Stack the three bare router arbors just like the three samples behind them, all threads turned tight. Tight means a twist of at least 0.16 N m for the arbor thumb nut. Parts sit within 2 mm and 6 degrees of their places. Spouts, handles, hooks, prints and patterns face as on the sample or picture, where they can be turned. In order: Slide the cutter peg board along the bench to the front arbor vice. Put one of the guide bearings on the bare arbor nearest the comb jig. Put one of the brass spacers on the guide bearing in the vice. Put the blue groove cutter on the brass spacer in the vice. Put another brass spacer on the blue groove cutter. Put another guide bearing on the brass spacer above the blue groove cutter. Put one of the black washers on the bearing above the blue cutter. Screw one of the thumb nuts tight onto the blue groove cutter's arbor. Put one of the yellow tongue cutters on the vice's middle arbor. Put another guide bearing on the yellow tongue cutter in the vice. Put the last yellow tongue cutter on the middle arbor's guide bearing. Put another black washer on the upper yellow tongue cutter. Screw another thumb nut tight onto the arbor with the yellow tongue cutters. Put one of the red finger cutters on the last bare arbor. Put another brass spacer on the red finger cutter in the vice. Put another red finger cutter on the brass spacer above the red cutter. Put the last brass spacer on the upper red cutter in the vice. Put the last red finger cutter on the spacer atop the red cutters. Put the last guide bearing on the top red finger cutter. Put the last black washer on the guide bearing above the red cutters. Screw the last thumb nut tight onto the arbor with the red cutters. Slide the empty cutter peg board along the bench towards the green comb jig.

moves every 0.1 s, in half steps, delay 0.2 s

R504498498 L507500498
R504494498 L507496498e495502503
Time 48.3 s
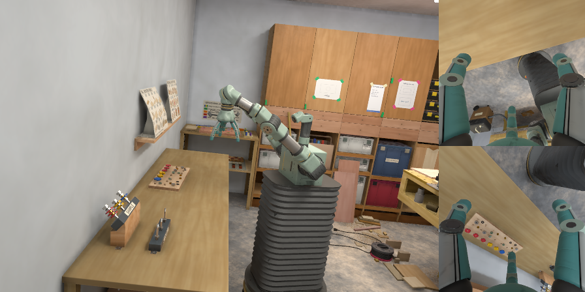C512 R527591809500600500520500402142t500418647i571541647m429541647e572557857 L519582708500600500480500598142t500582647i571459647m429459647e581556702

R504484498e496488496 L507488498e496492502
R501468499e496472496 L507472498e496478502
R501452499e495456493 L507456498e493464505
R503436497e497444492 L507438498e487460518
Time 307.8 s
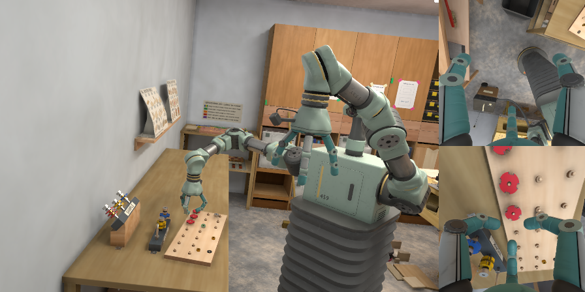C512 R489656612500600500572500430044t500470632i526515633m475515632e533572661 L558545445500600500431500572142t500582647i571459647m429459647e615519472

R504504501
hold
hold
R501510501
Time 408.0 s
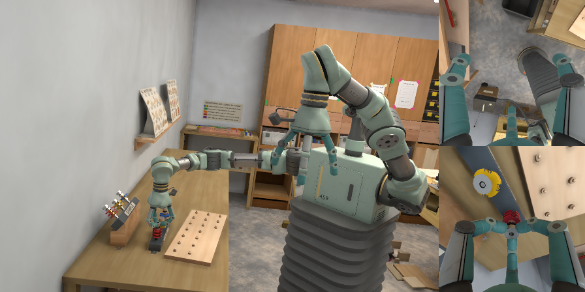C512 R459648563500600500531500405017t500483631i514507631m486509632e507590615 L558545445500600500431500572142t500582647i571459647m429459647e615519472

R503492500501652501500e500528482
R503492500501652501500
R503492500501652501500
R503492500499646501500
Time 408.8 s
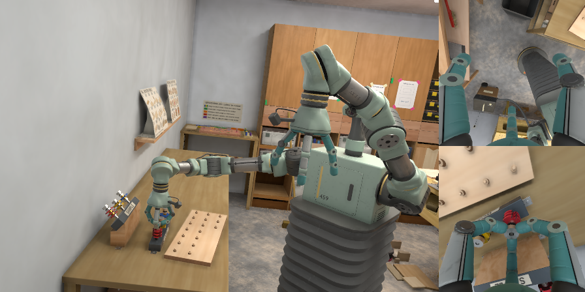C512 R459648563500600500408500460017t500483631i514508631m485509632e508597614 L558545445500600500431500572142t500582647i571459647m429459647e615519472

hold
Rt500512491i481494486
Rt500510493i485494490m515490488
Rt500504498i493498497m507496496
Rt500499500i501500500m500500501
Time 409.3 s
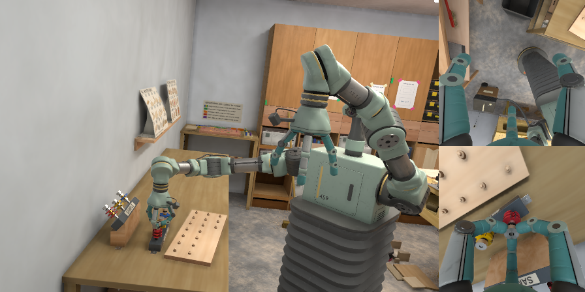C512 R459648563500600500407500463017t500483631i514508632m485509632e508597614 L558545445500600500431500572142t500582647i571459647m429459647e615519472

Rt500498500i501501500m499501500
Rt500497499i502501499m498501499
Rt500496500i502502499m497501499
Rt500495500i504503499m496502499
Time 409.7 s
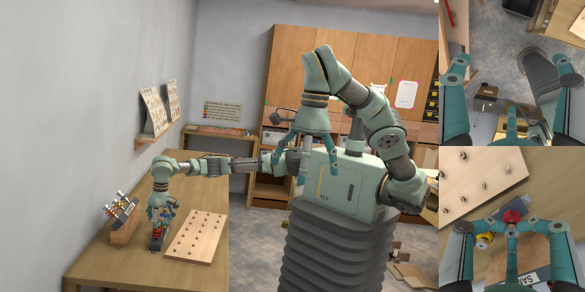C512 R459648563500600500407500463022t500481632i516509633m483510633e508597614 L558545445500600500431500572142t500582647i571459647m429459647e615519472

R503498500t500497501i504503500
Rm498501500
hold
R503496500500494500500
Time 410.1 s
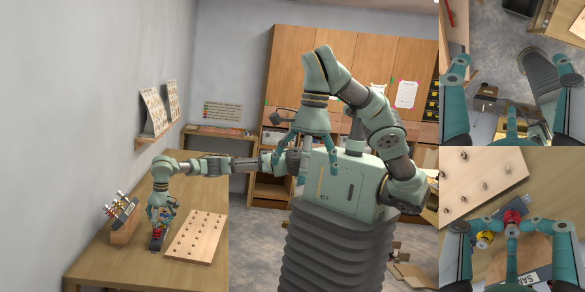C512 R459648563500600500407500463031t500477632i520512632m480512632e508597614 L558545445500600500431500572142t500582647i571459647m429459647e615519472

R503496500500458500500
R504496501500414500500
R504496501500378500500
R504496501500360500500
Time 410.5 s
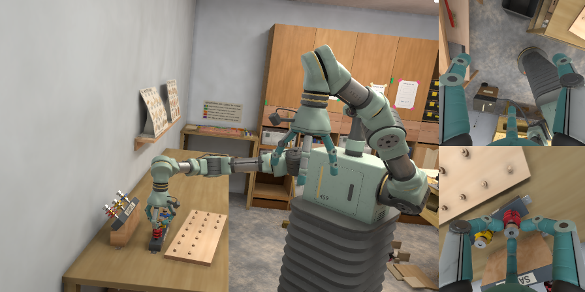C512 R459648563500600500419500441031t500477633i521512632m480512632e508596614 L558545445500600500431500572142t500582647i571459647m429459647e615519472

R503496500500352500500
R503496500500350500500
R503496500500348500500
R504496501500348500500
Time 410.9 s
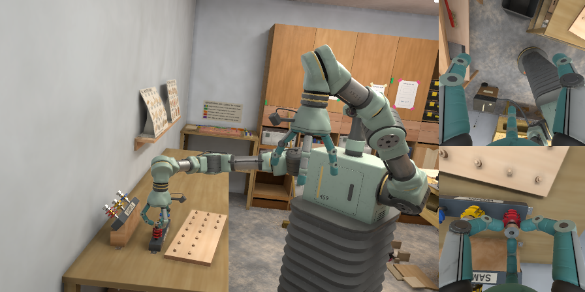C512 R459648563500600500474500403031t500477633i521512632m480512632e508593615 L558545445500600500431500572142t500582647i571459647m429459647e615519472

R504496501500348500500
R504496501500348500500
R503496500500348500500
R503496500500348500500
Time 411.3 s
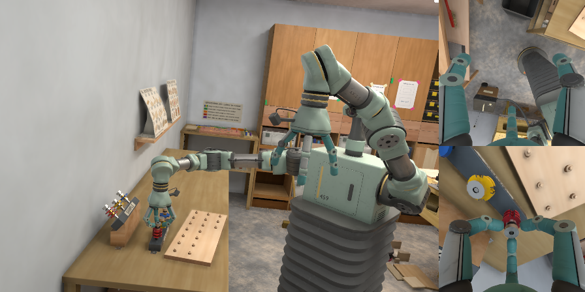C512 R459648563500600500552500415031t500477633i521512632m480512632e507589615 L558545445500600500431500572142t500582647i571459647m429459647e615519472

R503496500500348500500
R503496500500348500500
R504496501500348500500
R504496501500348500500
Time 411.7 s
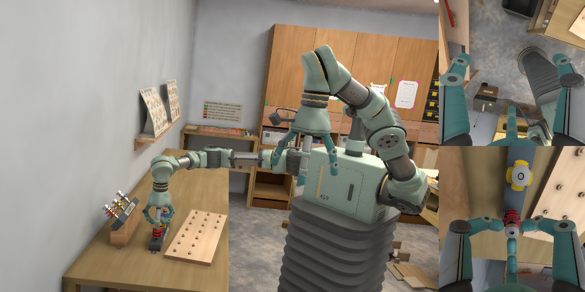C512 R459648563500600500598500479031t500477633i521512632m480512632e507586615 L558545445500600500431500572142t500582647i571459647m429459647e615519472

R504496501500348500500
R504496498500348500500
R503496500500348500500
R503496500500348500500
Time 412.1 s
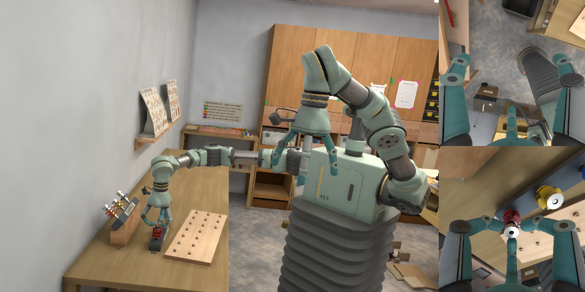C512 R459648563500600500576500565031t500477633i521512632m480512632e507584616 L558545445500600500431500572142t500582647i571459647m429459647e615519472

R503496500500348500500
R504496501499348499500
R504496501500348500500
R504496501500348500500
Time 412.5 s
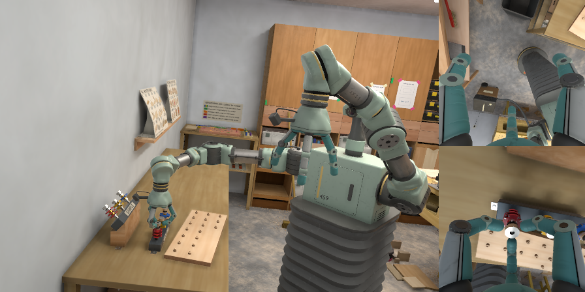C512 R459648563500600500515500599031t500477633i521512632m480512632e506582616 L558545445500600500431500572142t500582647i571459647m429459647e615519472

R503498500500348500500
R503496500500348500500
R503496500500348500500
R503496500500348500500
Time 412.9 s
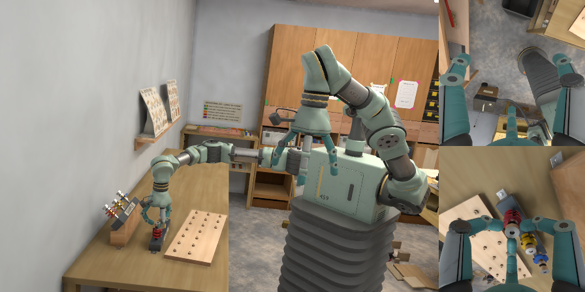C512 R459648563500600500439500579031t500477633i521512632m480512632e506580616 L558545445500600500431500572142t500582647i571459647m429459647e615519472

R503496500500348500500
R504496498500352500500
R503496500500388500500
R504496501500432500500
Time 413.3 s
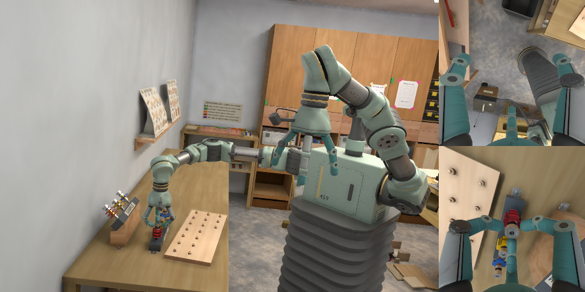C512 R459648563500600500401500511031t500477633i521512632m480512632e506578615 L558545445500600500431500572142t500582647i571459647m429459647e615519472

R504496501
hold
hold
hold
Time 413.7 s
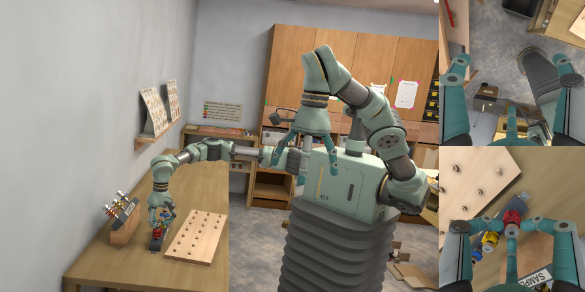C512 R459648563500600500402500481031t500477633i521512632m480512632e506577615 L558545445500600500431500572142t500582647i571459647m429459647e615519472

Rt500504500i498498500m503499500
Rt500506500i496498500m504498500
hold
Rt500504500i496498500m504497500
Rt500503500i496498500m504497500
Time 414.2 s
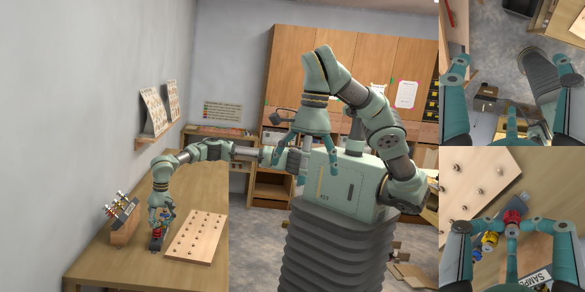C512 R459648563500600500402500481025t500481633i518511632m482511632e506577615 L558545445500600500431500572142t500582647i571459647m429459647e615519472

Rt500498500i496498500m499500500
Rt500503497i494496496m506496496
Rt500509493i487492490m513492490
R504498501500506500500t500512492i486492488m516491488
R504496501500540500500t500509495i488493491m513493491
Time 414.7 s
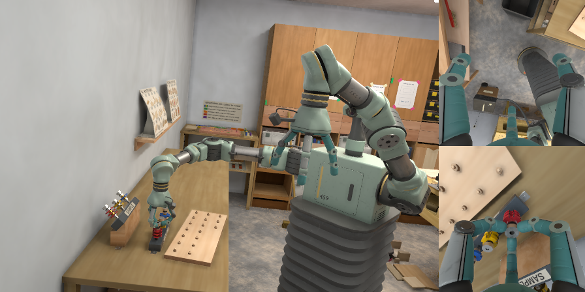C512 R459648563500600500402500481019t500483632i515509632m485509632e506577615 L558545445500600500431500572142t500582647i571459647m429459647e615519472

R504496501500584500500
R504496498500622500500t500509495i487493491m513492491
R504496498500642500500t500510494i486493490m514491490
R504496498500648500500t500511493i485492489m515490488
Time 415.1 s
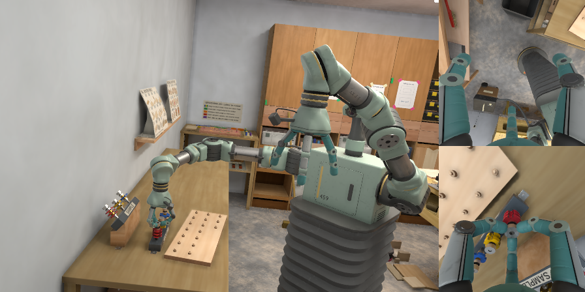C512 R459648563500600500401500514019t500483632i516508632m485509632e506578615 L558545445500600500431500572142t500582647i571459647m429459647e615519472

R504496498500650500500t500512492i483491487m517489486
R504496498500650500500t500513491i482491486m517488485
R504496501500650503500
R504496501501652501500
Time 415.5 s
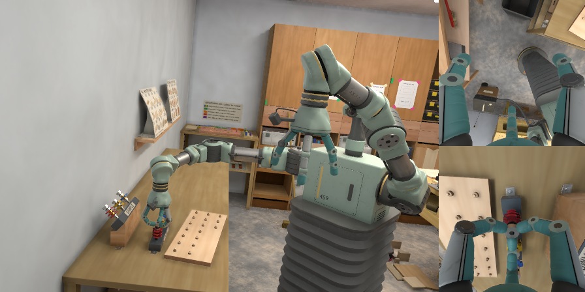C512 R459648563501600500433500574019t500483632i515508632m485509632e506580615 L558545445500600500431500572142t500582647i571459647m429459647e615519472

R504496501501652501500
R504496501500652500500
R504496498499652501500
R506496500499652501500
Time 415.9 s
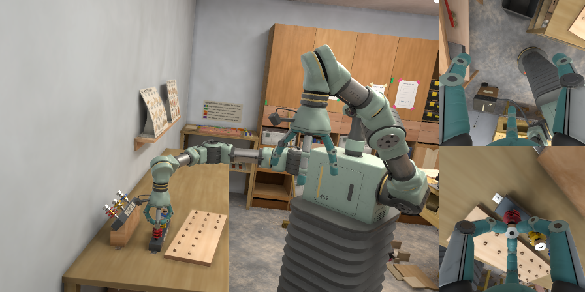C512 R459648563500600500507500600019t500483632i515508632m485509632e506582616 L558545445500600500431500572142t500582647i571459647m429459647e615519472

R504496498500652500500
R504496498500650500500
R504496498500650500500
R504496498501650501500
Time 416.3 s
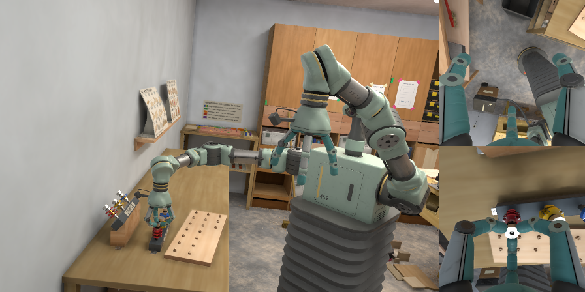C512 R459648563500600500583500556019t500483632i516508632m485509632e507584616 L558545445500600500431500572142t500582647i571459647m429459647e615519472

R504496501500652500500
R503496500500652500500
R503496500500652500500
R504496498500652500500
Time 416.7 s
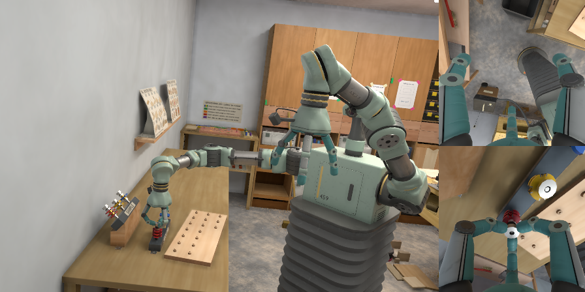C512 R459648563500600500599500489019t500483632i516508632m485509632e507586616 L558545445500600500431500572142t500582647i571459647m429459647e615519472

R504496498500652500500
R504496498500652500500
R504496498500650500500
R504496498500650500500t500513492m516487486
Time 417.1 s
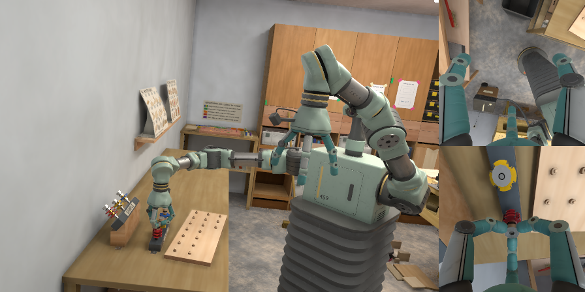C512 R459648563500600500561500420019t500483632i516508632m485509632e507589616 L558545445500600500431500572142t500582647i571459647m429459647e615519472

R503496500500650500500e502528486
R503496500500652500500
R503496500500652500500
R503496500500652500500
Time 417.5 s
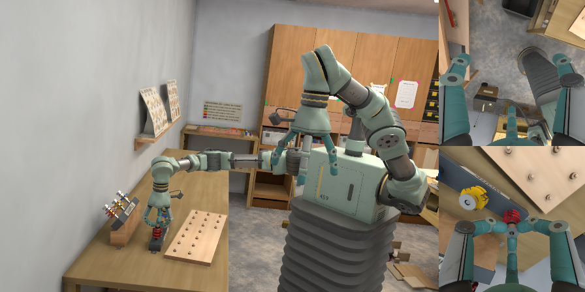C512 R459648563500600500475500403019t500483632i515508632m485509632e508592615 L558545445500600500431500572142t500582647i571459647m429459647e615519472

R503496500500646500500
R503496500499612501500
hold
hold
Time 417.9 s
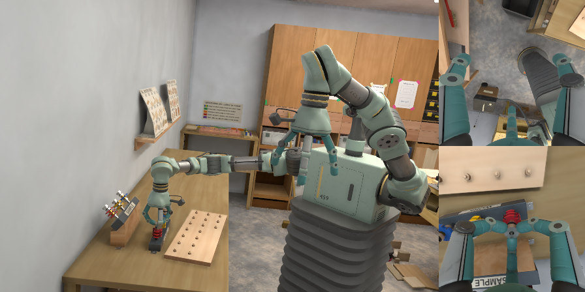C512 R459648563500600501419500442019t500483632i515508632m485509632e508596614 L558545445500600500431500572142t500582647i571459647m429459647e615519472

R503496500500510500500
Ri482491486m517486485
hold
Rt500510493i485493489m514489488
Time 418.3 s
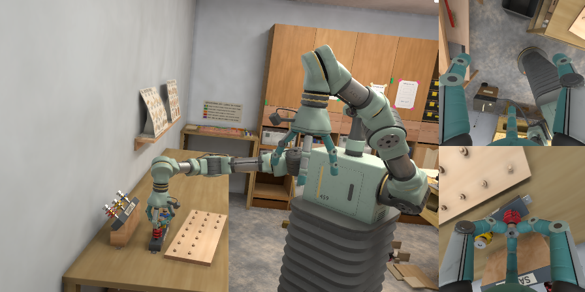C512 R459648563500600500409500459019t500483632i515508632m485509632e508596614 L558545445500600500431500572142t500582647i571459647m429459647e615519472

Rt500504497i494497496m506495496
Rt500499500i501500500m500501500
Rt500498500i502501500m498501500
R504496501t500497500i503502500m497502500
Rt500496500i503502500m497502500
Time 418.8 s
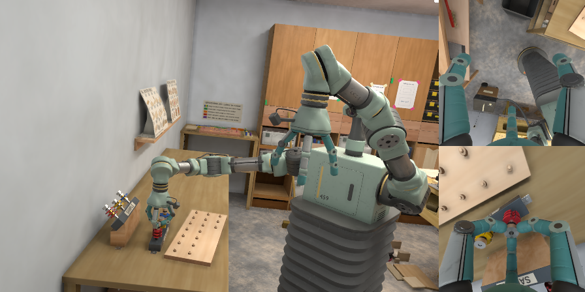C512 R459648563500600500409500459022t500481632i517509632m484509632e508596614 L558545445500600500431500572142t500582647i571459647m429459647e615519472

Ri503502500m497502500
hold
Rt500499500
hold
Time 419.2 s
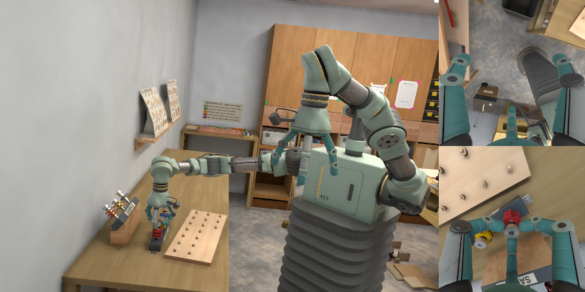C512 R459648563500600500409500459030t500477632i520511632m480511632e508596614 L558545445500600500431500572142t500582647i571459647m429459647e615519472

R504496501500494500500i501501501
R503496500500460500500t500499501
R503496500500416500500
R503496500500378500500
R504496501500358500500
R504496501500352500500
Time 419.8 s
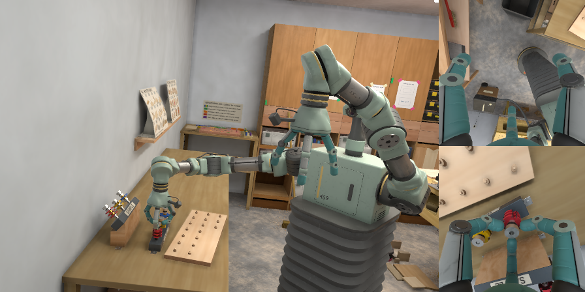C512 R459648563500600500421500439031t500477633i521512633m480512632e508595614 L558545445500600500431500572142t500582647i571459647m429459647e615519472

R506496500500350500500
R503496500500350500500
R503498500500350500500
R503496500500350500500
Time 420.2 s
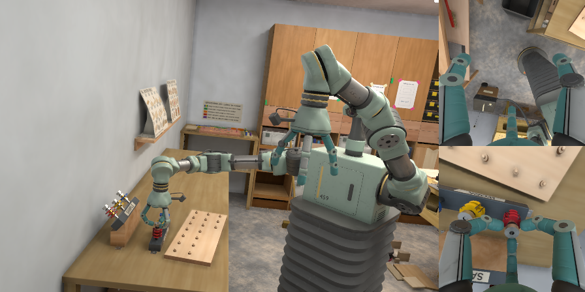C512 R459648563500600500487500401031t500476633i521512633m480512632e507591615 L558545445500600500431500572142t500582647i571459647m429459647e615519472

R503496500500348500500
R504496501500348500500
R503496500500348500500
R504498501500348500500
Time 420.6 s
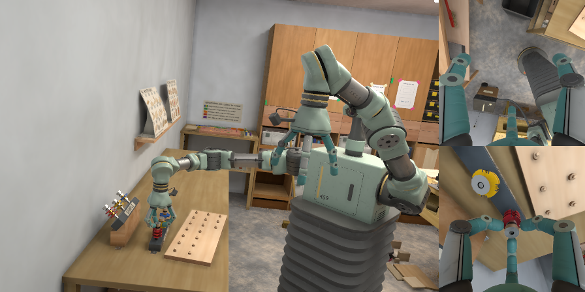C512 R459648563500600500563500422031t500476633i521512633m480512632e507588616 L558545445500600500431500572142t500582647i571459647m429459647e615519472

R503496500500350500500
R504496501500350500500
R503496500500350500500
R504496501500348500500
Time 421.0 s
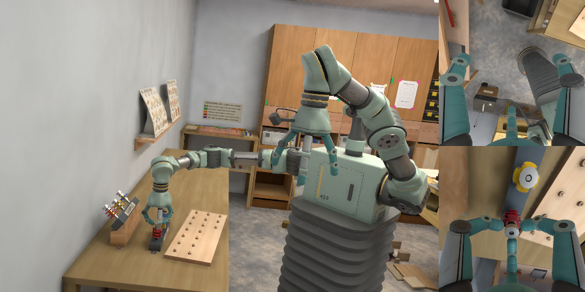C512 R459648563500600500600500502031t500476633i521512633m480512632e507586616 L558545445500600500431500572142t500582647i571459647m429459647e615519472

R503496500500348500500
R506496500500348500500
R503496500500348500500
R504496498500348500500
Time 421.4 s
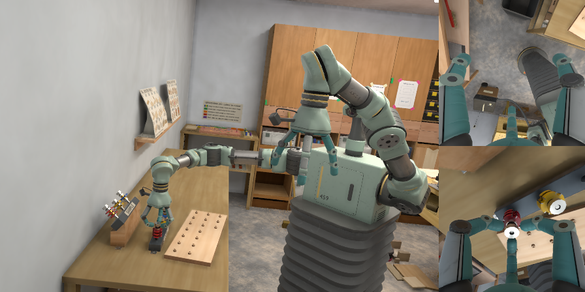C512 R459648563500600500575500566031t500476633i521512633m480512632e507583616 L558545445500600500431500572142t500582647i571459647m429459647e615519472

R503496500500348500500
R503496500500350500500
R504496501500350500500
R504496501500350500500
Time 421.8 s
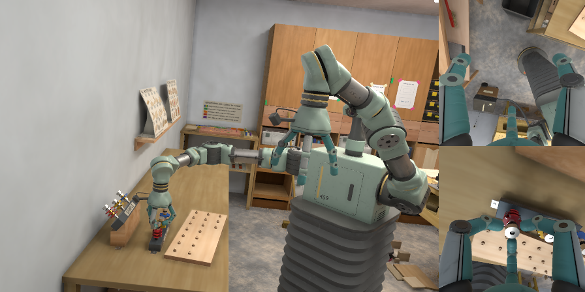C512 R459648563500600500504500600031t500476633i521512633m480512632e506581615 L558545445500600500431500572142t500582647i571459647m429459647e615519472

R504496501500348500500
R504496501500348500500
R503496500500348500500
R503498500500348500500
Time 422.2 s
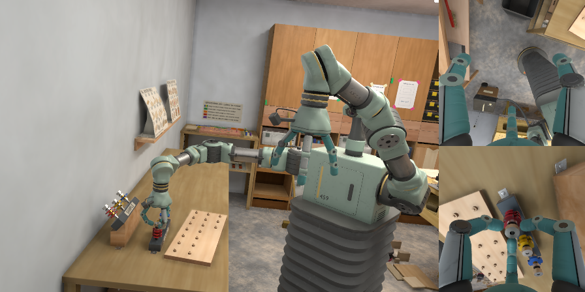C512 R459648563500600500431500572031t500476633i521512633m480512632e506579615 L558545445500600500431500572142t500582647i571459647m429459647e615519472

R503496500500354500500
R503496500500390500500
R504496501500434500500
hold
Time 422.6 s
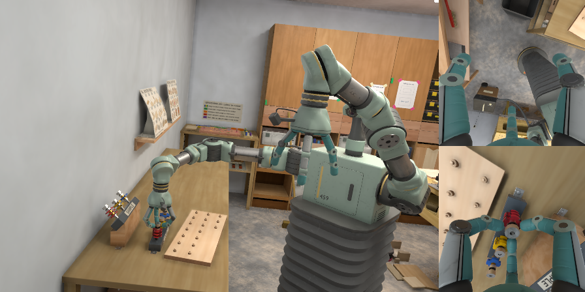C512 R459648563500600500400500493031t500476633i521512633m480512632e506578615 L558545445500600500431500572142t500582647i571459647m429459647e615519472

R503496500500490500500
hold
hold
hold
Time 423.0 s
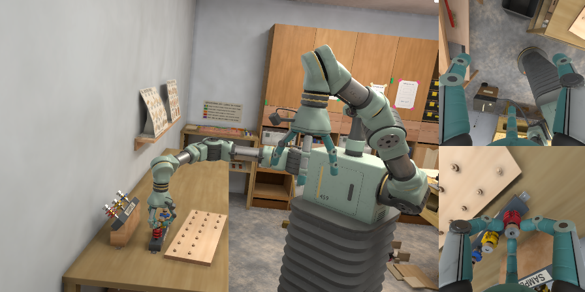C512 R459648563500600500402500481031t500476633i521512633m480512632e506577615 L558545445500600500431500572142t500582647i571459647m429459647e615519472

Rt500504500i497498500m502499501
Rt500505500i496497500m504498501
Rt500505500i495497500m504498500
Rt500504500i495497500m505497500
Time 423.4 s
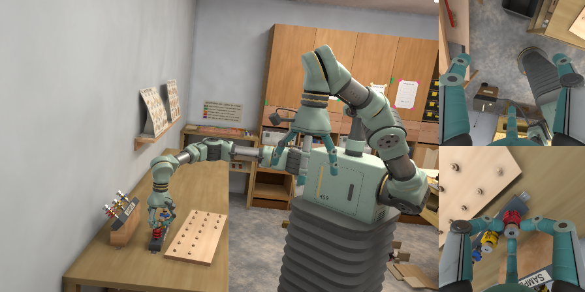C512 R459648563500600500402500481025t500480633i518510633m482510633e506577615 L558545445500600500431500572142t500582647i571459647m429459647e615519472

Rt500504500i495498500m502498500
Rt500499499i499500499m501499499
Rt500504496i493496494m508495494
Rt500509493i486492489m515491489
R504496501500504500500t500510493m515491489
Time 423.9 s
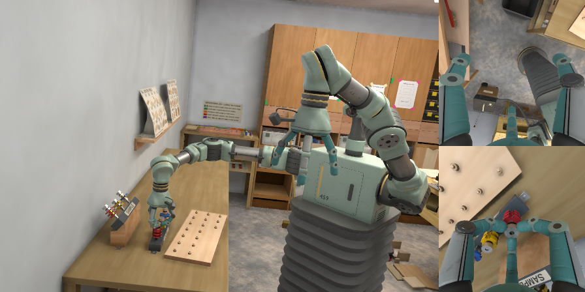C512 R459648563500600500402500481021t500481633i515509633m483510633e506577615 L558545445500600500431500572142t500582647i571459647m429459647e615519472

R506494500500540500500t500509495
R506494500500584500500m513493491
R506494500500622500500
R506494500500642500500t500509494i486492490m514492490
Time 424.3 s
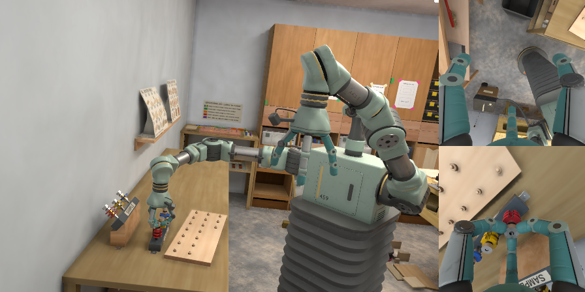C512 R459648563500600500401500489018t500483631i514508632m485509632e506578615 L558545445500600500431500572142t500582647i571459647m429459647e615519472

R506494500500648500500t500511493i484491488m515490488
R504494498500650500500t500512492i483490486m517489486
R504494498501650501500t500513492i482490486
R504494498500652503500m518489486
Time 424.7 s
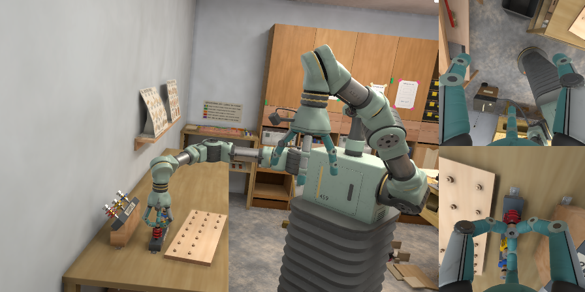C512 R459648563501600500425500566018t500483631i514508632m485508632e506579615 L558545445500600500431500572142t500582647i571459647m429459647e615519472

R504494498500652503500
R503494500499652501500
R503494500500652500500
R503494500500652500500
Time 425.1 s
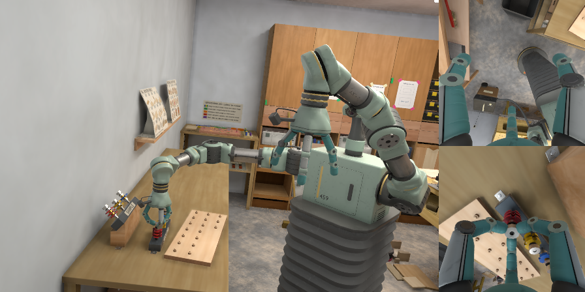C512 R459648563500600500486500599017t500484631i515508632m486508632e507581616 L558545445500600500431500572142t500582647i571459647m429459647e615519472

R503494500500652500500
R503494500500652500500
R503494500500650500500
R503494500500650500500
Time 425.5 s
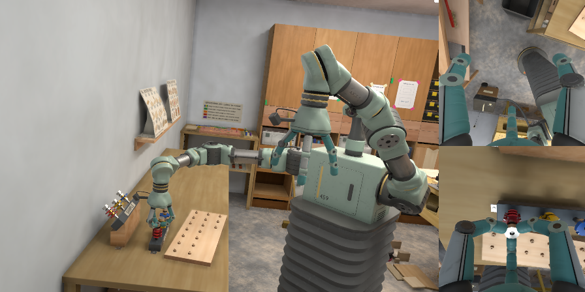C512 R459648563500600500570500572017t500484631i515508632m486508632e507583616 L558545445500600500431500572142t500582647i571459647m429459647e615519472

R504494501500652500500
R504494501501652501500m518491486
R504496501500652500500
R504496501500652500500
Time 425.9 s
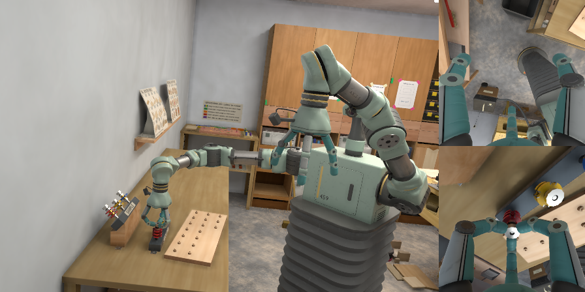C512 R459648563500600500600500510017t500484632i515508632m486508632e507586616 L558545445500600500431500572142t500582647i571459647m429459647e615519472

R504494501500652500500
R506494500500652500500
R506494500500650500500
R506494500500650500500
